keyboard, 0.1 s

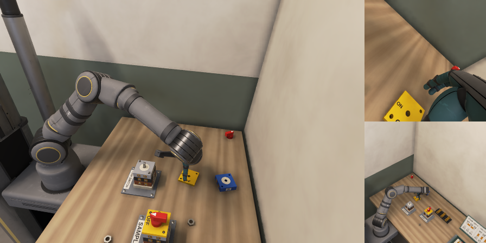R 53 516 476, 0 100 0, 36 0 93, 76, tips 13 -5 105, 18 84 105, 3 84 105. Base. Camera 1402, 3 57 82, 100 -6 0

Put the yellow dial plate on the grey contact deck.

> f4 x1
